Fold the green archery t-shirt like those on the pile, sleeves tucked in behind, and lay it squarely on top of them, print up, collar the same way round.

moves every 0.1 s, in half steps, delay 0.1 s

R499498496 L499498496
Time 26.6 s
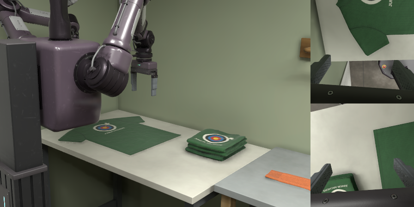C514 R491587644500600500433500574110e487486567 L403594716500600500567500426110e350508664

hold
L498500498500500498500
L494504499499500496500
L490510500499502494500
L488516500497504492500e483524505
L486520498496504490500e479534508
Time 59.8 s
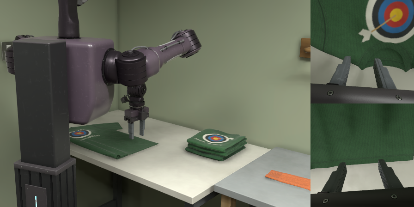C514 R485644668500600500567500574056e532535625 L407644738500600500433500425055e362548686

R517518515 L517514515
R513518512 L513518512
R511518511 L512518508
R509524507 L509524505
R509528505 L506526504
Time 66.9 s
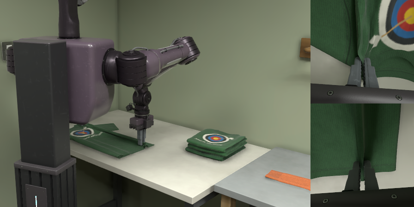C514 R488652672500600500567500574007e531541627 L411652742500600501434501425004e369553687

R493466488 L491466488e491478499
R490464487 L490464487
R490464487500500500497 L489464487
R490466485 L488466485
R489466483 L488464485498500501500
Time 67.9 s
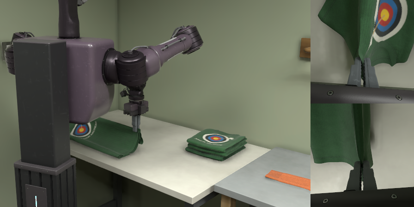C514 R482634665500600500567500574003e533529622 L404634736500600500433500425004e356543684

R486470480 L486468482e486476492
R485472478 L486470482e486472491
R483472479 L485472478e483478489
R482472477 L482472477e480482488
R482474475499500498500 L482472477e480484488
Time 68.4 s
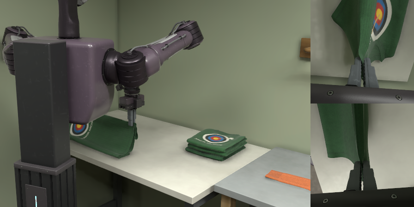C514 R477626660500600500567500574003e533525621 L400626731500600500434500425004e349536680

R480476476 L482472475e482480488
R479478474 L479476474e479480485
R480478471 L479478474
R480480471 L481480473
R478484472 L481482473
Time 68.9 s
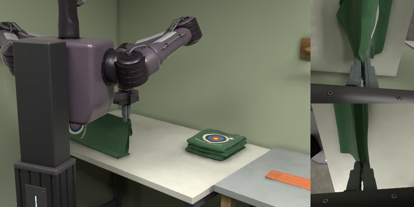C514 R471620653500600500567500574003e531522620 L394620724500600500434500425004e342533676

R478488472 L479484474
R478488472 L478486472
R478488472 L478488472
R478490472 L479490474
R482492475 L482492475
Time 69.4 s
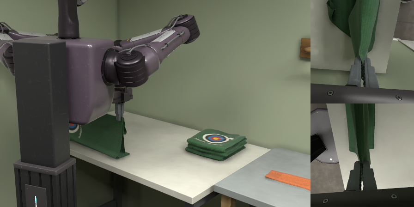C514 R465617646500600500567500574003e529521621 L388617717500600500434500425004e333533671

R486496480 L486494480
R489498483 L490496485
R493498488 L493496488e493496494
R494498491 L496498491e496492495
L498498494e502492499
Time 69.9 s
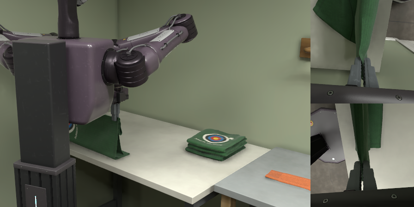C514 R462616642500600500567500574003e528520622 L385616714500600500434500425004e330533668

hold
R501498497
hold
hold
hold
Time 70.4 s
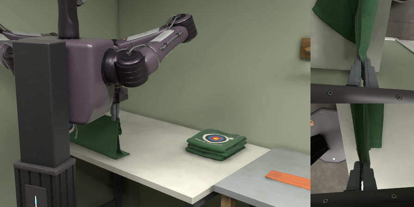C514 R462616642500600500567500574003e528520623 L385616714500600500434500425004e330533668

hold
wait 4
R502500499 L501500497
R504502500 L504502499
R505506502 L504504500
R508508503 L506506504
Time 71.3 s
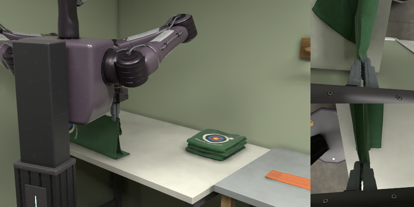C514 R462617643500600500567500574003e528521623 L385617714500600500434500425004e331533668

R509510505 L507510506
R511512506 L509514505
R512514508 L509516507
R513516510501500502500 L512518508
R513520512499500503500 L512520508499500503500
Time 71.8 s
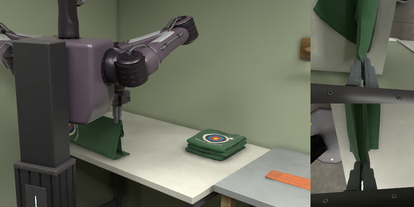C514 R465620645500600500567500575003e529523623 L387621717500600500434500425004e334534671

R513522510 L512520508497500503500
R513522510497500503500 L512522508
R513522510497500503500 L510522509499500503500
R512522508497500503500 L510520509497500503500
R509522507497500503500e501510504 L512520508497500503500
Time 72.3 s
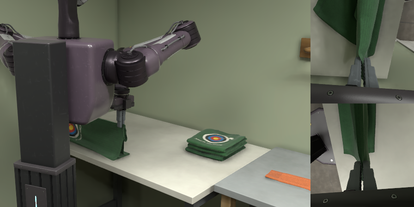C514 R468627649497600497567504574003e531528623 L390628720497600497434496425004e340535676

R510522509 L512522508497500503500
R512524508497500503500 L510522509
R510524509 L510520509497500503500
R513522510497500503500 L513520510
R513522510 L513520510497500503500
